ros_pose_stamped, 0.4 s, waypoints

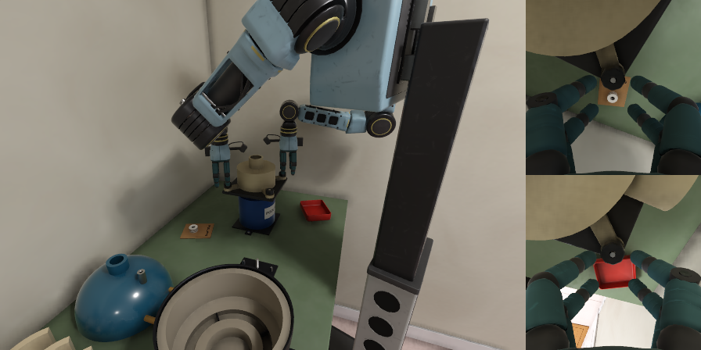R 343 -177 205, 0 0 -100, 61 -80 0, 35, tips 19 -26 131, 19 26 131, -19 26 131, -19 -25 131. L 471 43 204, -1 0 -100, -71 71 1, 35, tips 19 26 131, 19 -25 131, -19 -25 131, -19 25 131. Base. Camera -153 628 594, 55 -73 -40, -80 -60 -1
right_pose: {position: {x: 0.3430, y: -0.1767, z: 0.2047}, orientation: {x: 0.948, y: 0.319, z: 0.001, w: 0.002}}
right_gripper: {position: 0.0350}
right_thumb: {thumb_x: 0.0186, thumb_y: -0.0255, thumb_z: 0.1310}
right_index: {index_x: 0.0186, index_y: 0.0257, index_z: 0.1313}
right_middle: {middle_x: -0.0186, middle_y: 0.0257, middle_z: 0.1313}
right_ring: {ring_x: -0.0186, ring_y: -0.0254, ring_z: 0.1313}
left_pose: {position: {x: 0.4715, y: 0.0435, z: 0.2044}, orientation: {x: 0.384, y: -0.923, z: -0.002, w: 0.003}}
left_gripper: {position: 0.0348}
left_thumb: {thumb_x: 0.0186, thumb_y: 0.0256, thumb_z: 0.1312}
left_index: {index_x: 0.0186, index_y: -0.0254, index_z: 0.1314}
left_middle: {middle_x: -0.0186, middle_y: -0.0254, middle_z: 0.1314}
left_ring: {ring_x: -0.0186, ring_y: 0.0251, ring_z: 0.1314}
base: {forward: 0.0000, left: 0.0000, turn_left: 0.000}

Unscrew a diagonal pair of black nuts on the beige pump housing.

right_pose: {position: {x: 0.3430, y: -0.1769, z: 0.1924}, orientation: {x: 0.948, y: 0.318, z: 0.002, w: 0.002}}
right_gripper: {position: 0.0203}
right_thumb: {thumb_x: 0.0186, thumb_y: -0.0203, thumb_z: 0.1310}
right_index: {index_x: 0.0186, index_y: 0.0175, index_z: 0.1313}
right_middle: {middle_x: -0.0186, middle_y: 0.0175, middle_z: 0.1313}
right_ring: {ring_x: -0.0186, ring_y: -0.0172, ring_z: 0.1313}
left_pose: {position: {x: 0.4717, y: 0.0433, z: 0.1928}, orientation: {x: 0.387, y: -0.922, z: -0.002, w: 0.001}}
left_gripper: {position: 0.0082}
left_thumb: {thumb_x: 0.0186, thumb_y: 0.0167, thumb_z: 0.1312}
left_index: {index_x: 0.0186, index_y: -0.0167, index_z: 0.1314}
left_middle: {middle_x: -0.0186, middle_y: -0.0167, middle_z: 0.1314}
left_ring: {ring_x: -0.0186, ring_y: 0.0164, ring_z: 0.1314}
base: {forward: 0.0003, left: 0.0001, turn_left: 0.000}
